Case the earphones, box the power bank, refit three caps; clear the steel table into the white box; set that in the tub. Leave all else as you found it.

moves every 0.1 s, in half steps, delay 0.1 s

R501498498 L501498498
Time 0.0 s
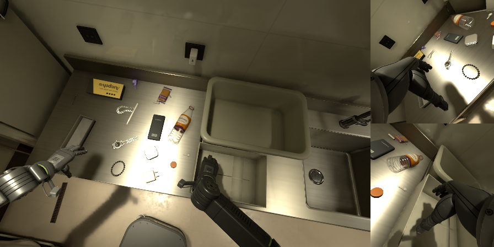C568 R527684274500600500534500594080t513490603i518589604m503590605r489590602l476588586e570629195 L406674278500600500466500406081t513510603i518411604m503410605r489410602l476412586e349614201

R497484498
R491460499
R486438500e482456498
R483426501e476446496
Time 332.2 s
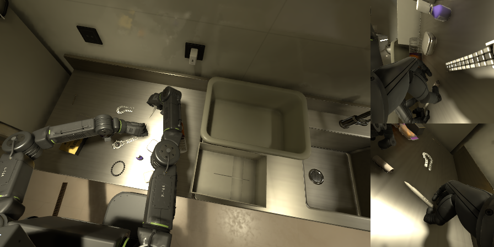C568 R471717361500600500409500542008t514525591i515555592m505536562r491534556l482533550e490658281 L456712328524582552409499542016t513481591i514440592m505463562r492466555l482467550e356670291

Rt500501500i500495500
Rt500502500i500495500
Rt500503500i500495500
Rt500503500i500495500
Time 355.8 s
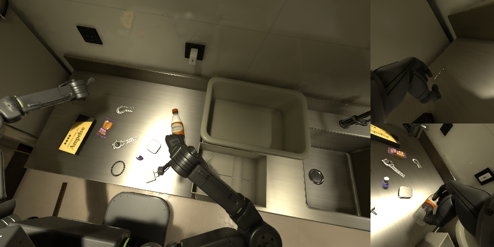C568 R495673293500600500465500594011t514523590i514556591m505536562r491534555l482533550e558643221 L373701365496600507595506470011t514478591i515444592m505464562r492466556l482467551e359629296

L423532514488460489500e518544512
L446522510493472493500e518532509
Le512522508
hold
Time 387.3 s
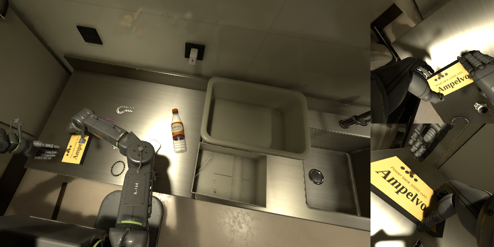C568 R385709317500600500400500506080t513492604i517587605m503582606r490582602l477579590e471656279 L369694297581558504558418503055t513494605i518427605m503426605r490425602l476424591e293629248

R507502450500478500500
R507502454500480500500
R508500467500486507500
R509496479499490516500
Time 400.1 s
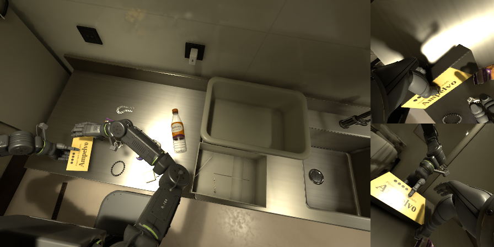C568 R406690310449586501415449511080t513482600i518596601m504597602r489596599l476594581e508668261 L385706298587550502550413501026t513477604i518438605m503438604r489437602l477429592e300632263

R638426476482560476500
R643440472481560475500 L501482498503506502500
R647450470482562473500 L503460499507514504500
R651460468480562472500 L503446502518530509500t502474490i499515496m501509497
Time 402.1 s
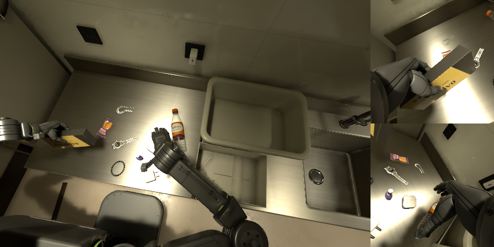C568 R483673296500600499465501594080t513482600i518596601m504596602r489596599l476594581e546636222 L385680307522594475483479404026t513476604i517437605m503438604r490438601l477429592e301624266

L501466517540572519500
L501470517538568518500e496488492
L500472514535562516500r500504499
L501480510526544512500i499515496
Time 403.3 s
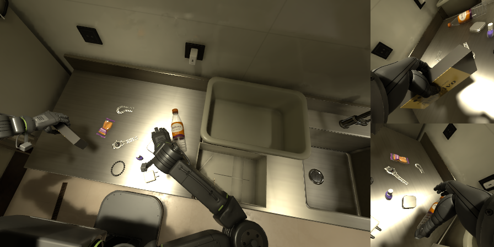C568 R483673296500600499465501594080t513482600i518596601m504596602r489596599l476594581e546636222 L384673312500600500437500423026t513477604i518438605m503438604r489438602l477429592e301622265

R498500499
hold
hold
Lm500509497
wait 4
B500499500
B499498500
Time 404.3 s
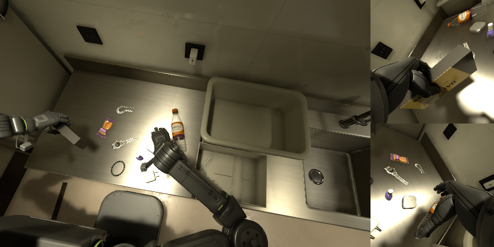C568 R483673296500600499465501594080t513482600i518596601m504596602r489596599l476594581e546636222 L384673312500600500437500423026t513477604i518438605m503438604r489438602l477429592e301622265

Lt499475490 B499496500
B499495500
B499495500
Lt500475490 B499494500
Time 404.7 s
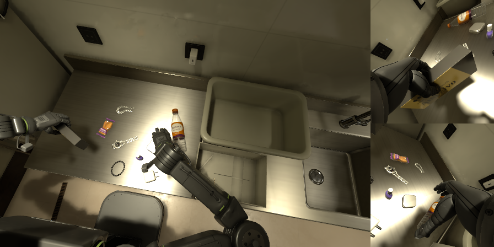C568 R485673295500600499465501594080t513482600i518596601m504596602r489596599l476594581e548636222 L386673312500600500437500423026t512477604i518438605m503438604r489438602l477429592e302622264

B499493500
B498493500
B498492500
B498491500
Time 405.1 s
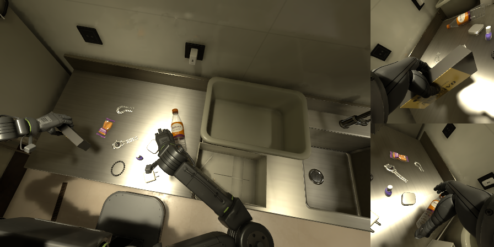C568 R487673294500600499465501594080t513482600i518596601m504596602r489596599l476594581e551636220 L389674311500600499437500423026t512477604i518438605m503438604r489438602l477429592e305622263

B498490500
B497490500
B497490500
B498490500
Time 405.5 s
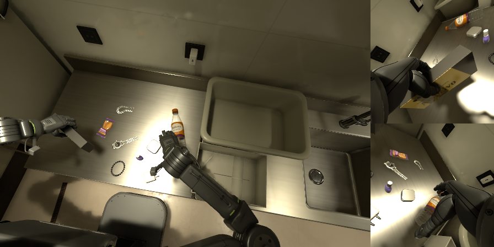C568 R491673292500600499465501594080t513482600i518596601m504596602r489596599l476594581e554636219 L393673309500600500437500423026t512477604i518438605m503438604r489438602l477429592e309622261

Lt501474491 B498490500
Lr501505499 B498490500
Lt501474490 B498490499
B498490499
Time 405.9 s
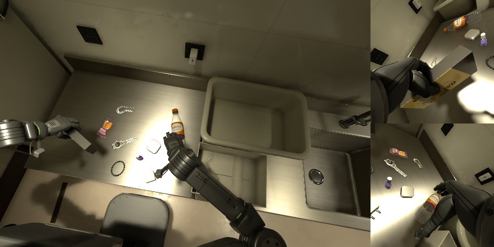C568 R496673291500600499465501594080t513482600i518596601m504596602r489596599l476594581e559636217 L397673307500600500437500423027t512477605i518438605m503438604r490438602l477429592e314622259

B497490500
Lr500504499 B497490500
B498491500
B499492500
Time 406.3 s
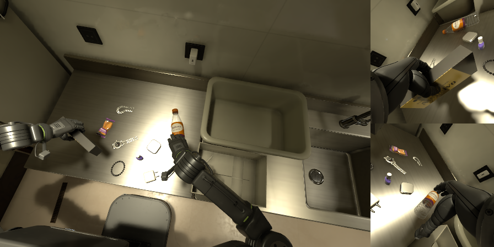C568 R500673288500600499465501594080t513482600i518596601m504596602r489596599l476594581e563636215 L402673305500600500436500423026t512477604i518438605m503438604r490438602l477429592e318622258

B498493500
B498493500
B499494500
B499495500
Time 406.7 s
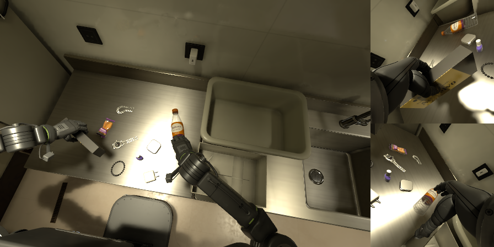C568 R503673287500600499465501594080t513482600i518596601m504596602r489596599l476594581e566636214 L404673304500600500436500423026t512477604i518438605m503438604r490438601l477429592e321622256

Lt502474490 B499495500
B499496500
hold
Lm501509497 B500499500
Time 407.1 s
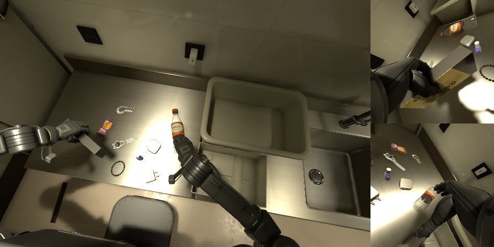C568 R505673287500600499465501594080t513482600i518596601m504596602r489596599l476594581e567636213 L406673303500600500436500423026t513477604i518438605m503438604r490438601l477429592e322622256

hold
B500499500
B499498500
B499497500
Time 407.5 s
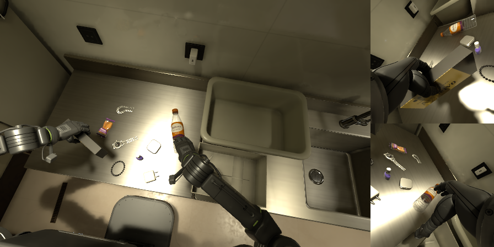C568 R505673287500600499465501594080t513482600i518596601m504596602r489596599l476594581e568636213 L406673303500600500436500423026t513477604i518438605m504438604r490438601l477429592e323622256

B499496500
B499495500
B499495500
B499494500
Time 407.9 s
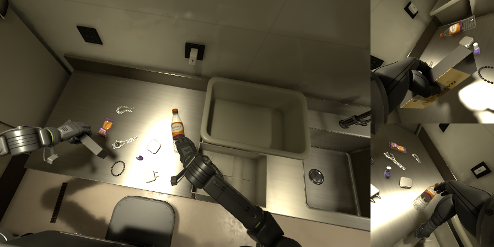C568 R507673286500600499465501594080t513482600i518596601m504596602r489596599l476594581e570636212 L408673302500600500436500423026t513477604i518438605m504438604r490438601l477429592e325622255

B498493500
B498492500
B498491500
B498490500
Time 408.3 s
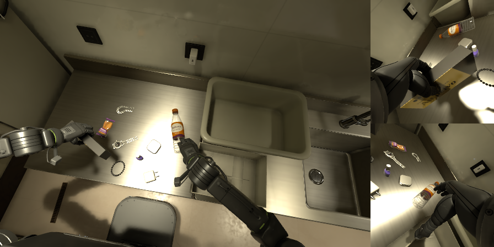C568 R509673285500600499465501594080t513482600i518596601m504596602r489596599l476594581e572636211 L411673301500600500436500423026t513477604i518438605m504438604r490438601l477429592e327622254

B498490500
B498490500
B497490500
B497490500
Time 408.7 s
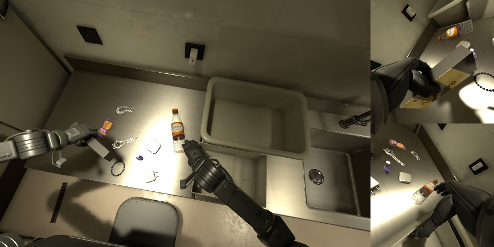C568 R514673283500600499465501594080t513482600i518596601m504596602r489596599l476594581e577636209 L416673300500600500436500423026t513477604i518438605m504438604r490438601l477429592e332622252

B498490499
B498490499
B498490500
B498490500
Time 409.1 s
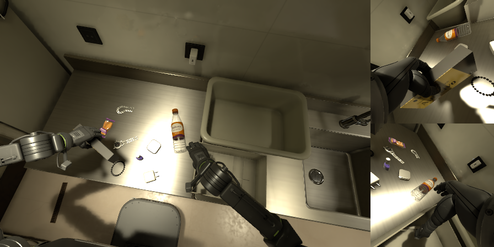C568 R518673281500600499466501594080t513482600i518596601m504596602r489596599l476594581e581636207 L420673298500600500436500423026t513477604i518438605m504438604r490438601l477429592e336622250

B498491500
B497491500
B498492500
B498493500
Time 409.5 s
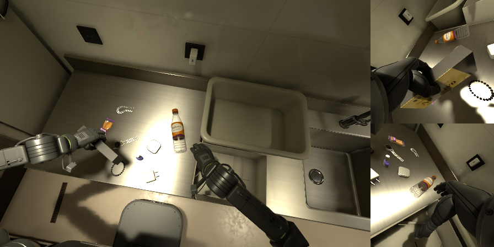C568 R522673279500600499466501594080t513482600i518596601m504596602r489596599l476594581e584636206 L423673296500600500436500423026t513477604i518438605m504438604r490438601l477429592e339622249

B499493500
B499494500
B499495500
B499496500
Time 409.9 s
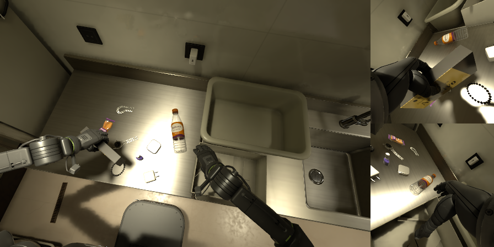C568 R525673278500600499466501594080t513482600i518596601m504596602r489596599l476594581e588636204 L427673295500600500436500423026t513477604i518438605m504438604r490438601l477429592e343622248

R498498496 B499497500
B499498500
hold
hold
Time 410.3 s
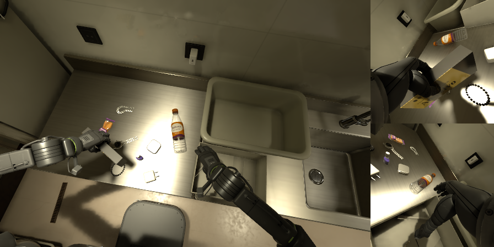C568 R526673277500600499466501594080t513482600i518596601m504596602r489596599l476594581e588636204 L428673294500600500436500423026t513477604i518438605m504438604r490438601l477429592e343622247

B500499500
B500497500
B499496500
B499496500
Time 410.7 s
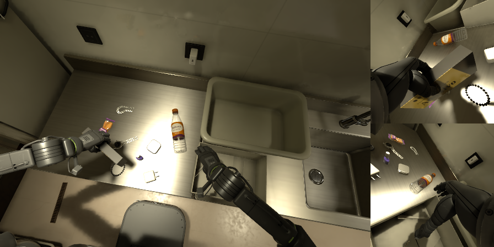C568 R526673277500600499466501594080t513482600i518596601m504596602r489596599l476594581e589636204 L428674294500600500436500423026t513477604i518438605m504438604r490438601l477429592e344622247

B499495500
B499494500
B498493500
B498492500
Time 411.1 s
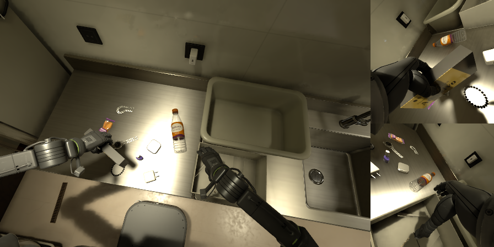C568 R529673276500600499466501594080t513482600i518596601m504596602r489596599l476594581e592636203 L430673293500600500436500423026t513477604i518438605m504438604r490438601l477429592e347622246

B498491500
B498491500
B498490500
Lm500509497 B498490500
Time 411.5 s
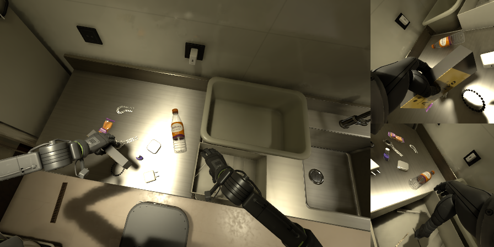C568 R532673275500600499466501594080t513482600i518596601m504596602r489596599l476594581e596636201 L434673292500600500436500423026t513477604i518438605m504438604r490438601l477429592e351622244

B497490500
Lt502474490 B497490499
B498490499
B498490500
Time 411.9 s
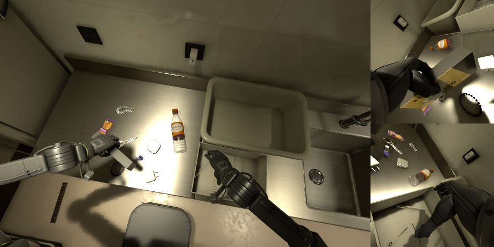C568 R537673273500600499466501594080t513482600i518596601m504596602r489596599l476594581e600636199 L439673290500600500436500423026t513477605i518438605m503438604r490438601l477429592e355622242

B498490500
B498490500
B498491500
B498491500
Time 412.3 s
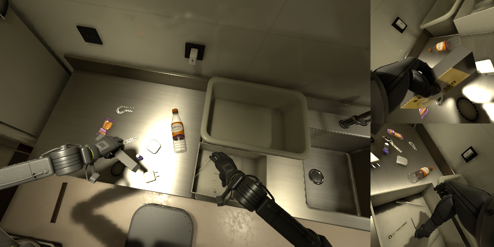C568 R540673271500600499466501594080t513482600i518596601m504596602r489596599l476594581e603636198 L442673288500600500436500423026t513477605i518438605m503438604r490438601l477429592e358622241

B498492500
B498493500
B498494500
B499495500
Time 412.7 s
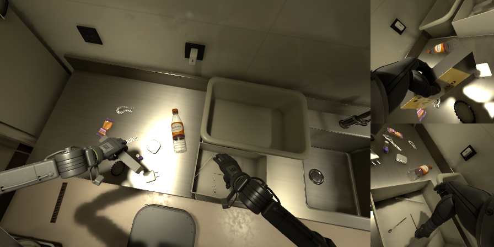C568 R544673270500600499466501594080t513482600i518596601m504596602r489596599l476594581e606636196 L446673287500600500436500423026t513477605i518438605m503438604r490438601l477429592e361622240

B499496500
B499497500
Lt501474490 B500498500
hold
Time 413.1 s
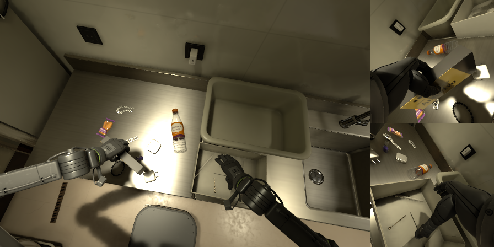C568 R546673269500600499466501594080t513482600i518596601m504596602r489596599l476594581e608636195 L447673286500600500436500423026t513477605i518438605m503438604r490438601l477429592e363622239

B500499500
B499498500
B499498500
B499497500
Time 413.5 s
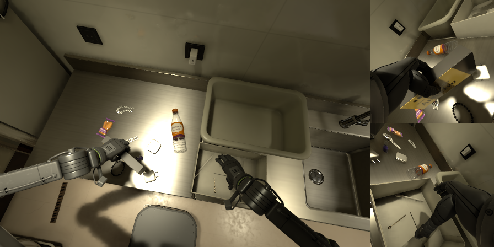C568 R546673269500600499466501594080t513482600i518596601m504596602r489596599l476594581e609636195 L448674286500600499436500423026t513477605i518438605m503438604r490438601l477429592e364622239

B499496500
B499494500
B499494500
B498493500
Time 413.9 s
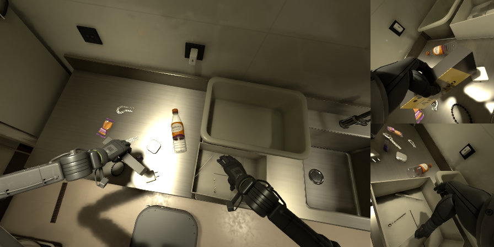C568 R548673268500600499466501594080t513482600i518596601m504596602r489596599l476594581e611636194 L450673285500600500436500423026t513477605i518438605m503438604r490438601l477429592e366622238

B498492500
B498491500
B498491500
B498491500
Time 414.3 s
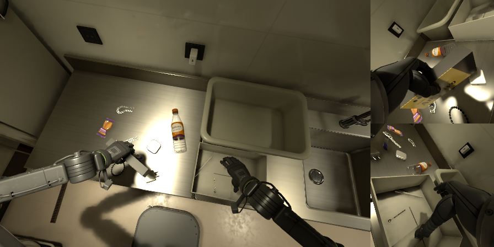C568 R551673267500600499466501594080t513482600i518596601m504596602r489596599l476594581e613636193 L453673284500600500436500423026t513477605i518438605m503438604r490438601l477429592e369622237

B498490500
B498490500
B498490500
B497490499
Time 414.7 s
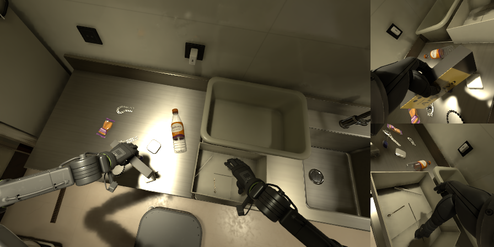C568 R556673265500600499466501594080t513482600i518596601m504596602r489596599l476594581e619636191 L457673282500600500436500423026t513477605i518438605m503438604r490438601l477429592e374622235

B497490499
B498490500
B498490500
B498491500
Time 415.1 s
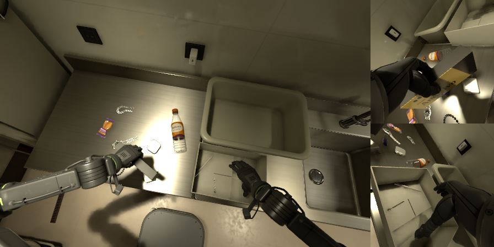C568 R559673263500600499466501594080t513482600i518596601m504596602r489596599l476594581e622636190 L461673280500600500436500423026t513477605i518438605m503438604r490438601l477429592e377622233

B498491500
B498492500
B498493500
B499494500
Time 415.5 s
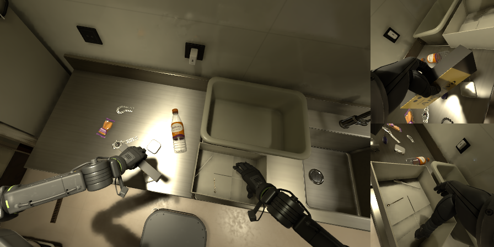C568 R563673261500600499466501594080t513482600i518596601m504596602r489596599l476594581e626636188 L465673279500600500436500423026t513477605i518438605m503438604r490438601l477429592e381622231

Lt500474490 B499494500
B499495500
B499496500
Lt501474490
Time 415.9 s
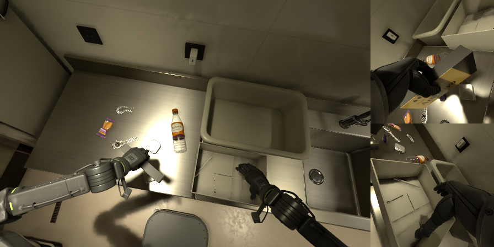C568 R565673261500600499466501594080t513482600i518596601m504596602r489596599l476594581e628636187 L467673278500600500436500423026t513477605i518438605m503438604r490438601l477429592e383622231

B500499500
B500499500
B499498500
B499497500
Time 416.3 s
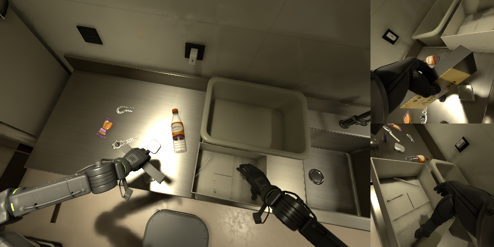C568 R566673260500600499466501594080t513482600i518596601m504596602r489596599l476594581e629636187 L468674278500600500436500423026t513477605i518438605m503438604r490438601l477429592e384622230

hold
hold
hold
hold
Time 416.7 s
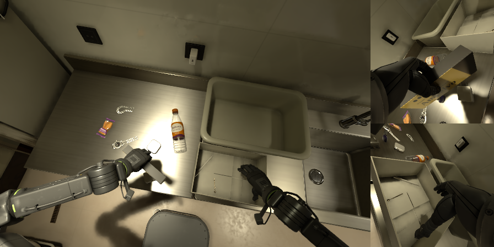C568 R567673260500600499466501594080t513482600i518596601m504596602r489596599l476594581e629636186 L469673277500600500436500423026t513477605i518438605m503438604r490438601l477429592e384622230

hold
hold
hold
L499498497
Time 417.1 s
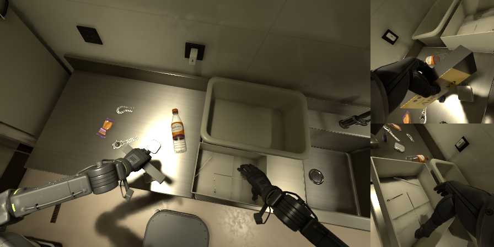C568 R567673260500600499466501594080t513482600i518596601m504596602r489596599l476594581e629636186 L469673277500600500436500423026t513477605i518438605m503438604r490438601l477429592e384622230

hold
hold
hold
L501498498
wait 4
Lr501504499
hold
hold
Lr500504499
hold
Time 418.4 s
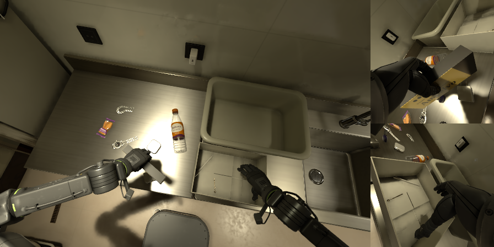C568 R567673260500600499466501594080t513482600i518596601m504596602r489596599l476594581e629636186 L469674277500600500436500423026t513477605i518438605m503438604r490438601l477429592e384622230

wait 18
Lt502474490
hold
hold
hold
hold
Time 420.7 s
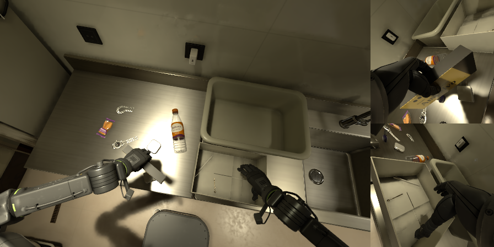C568 R567673260500600499466501594080t513482600i518596601m504596602r489596599l476594581e629636186 L469674277500600500436500423026t513477604i518438605m503438604r490438601l477429592e384622230

hold
Lt501474489
hold
hold
Lt501474490
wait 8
Lt500474490
hold
hold
hold
Lt501474490
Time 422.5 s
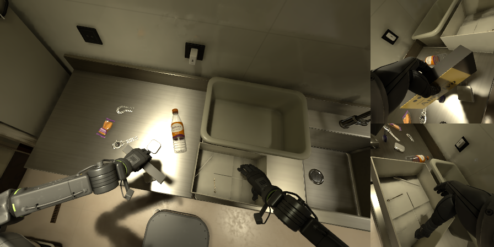C568 R567673260500600499466501594080t513482600i518596601m504596602r489596599l476594581e629636186 L469674277500600500436500423026t513477604i518438605m503438604r490438601l477429592e384622230

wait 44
Lr500503499
hold
hold
hold
hold
hold
hold
hold
hold
Lm501509497
hold
hold
hold
hold
hold
hold
hold
hold
hold
hold
hold
hold
hold
Lr500503500
hold
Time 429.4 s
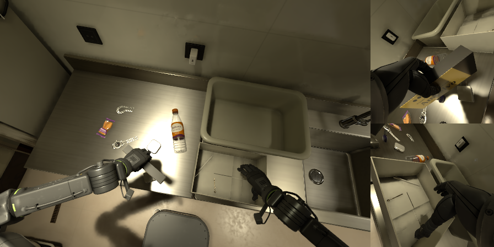C568 R567673260500600499466501594080t513482600i518596601m504596602r489596599l476594581e629636186 L469674277500600500436500423026t513477604i518438605m504438604r490438601l477429592e384622230

Lm500509497
hold
Lr500504499
hold
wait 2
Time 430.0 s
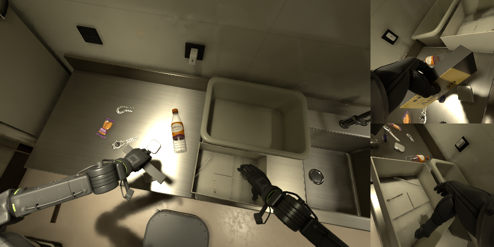C568 R567673260500600499466501594080t513482600i518596601m504596602r489596599l476594581e629636186 L469674277500600500436500423026t513477604i518438605m504438604r490438601l477429592e384622230

hold
hold
hold
hold
hold
hold
hold
hold
hold
hold
hold
hold
hold
hold
hold
hold
hold
hold
hold
hold
hold
hold
hold
hold
hold
hold
hold
Lm500509497
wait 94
Lr501503500
hold
hold
Lr500504499
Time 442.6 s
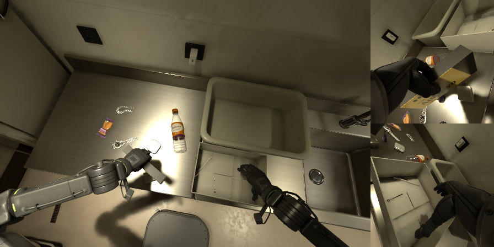C568 R567673260500600499466501594080t513482600i518596601m504596602r489596599l476594581e629636186 L469674277500600500436500423026t513477604i518438605m504438604r490438601l477429592e384622230

hold
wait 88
Lt502474490
hold
hold
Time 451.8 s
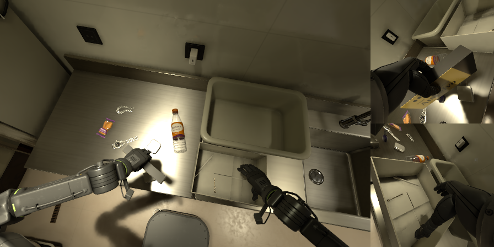C568 R567673260500600499466501594080t513482600i518596601m504596602r489596599l476594581e629636186 L469674277500600500436500423026t513477604i518438605m504438604r490438601l477429592e384622230

Lt501474490
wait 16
Lt500474490
hold
hold
Lt501474490
hold
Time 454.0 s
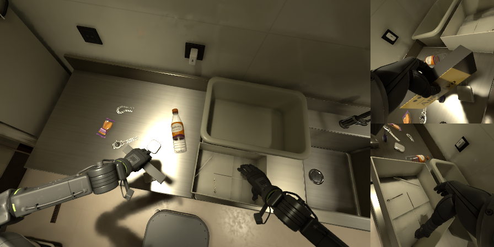C568 R567673260500600499466501594080t513482600i518596601m504596602r489596599l476594581e629636186 L469674277500600500436500423026t513477604i518438605m504438604r490438601l477429592e384622230

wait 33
Lr500503499
hold
hold
hold
Lr500503500
hold
hold
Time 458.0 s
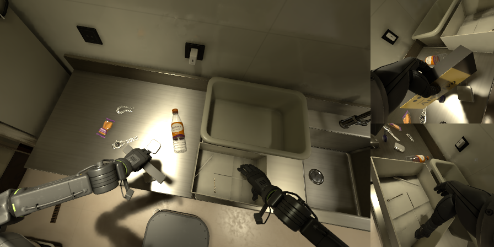C568 R567673260500600499466501594080t513482600i518596601m504596602r489596599l476594581e629636186 L469674277500600500436500423026t513477604i518438605m504438604r490438601l477429592e384622230

hold
Lr500504499
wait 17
Lt500474490
hold
hold
Lt501474490
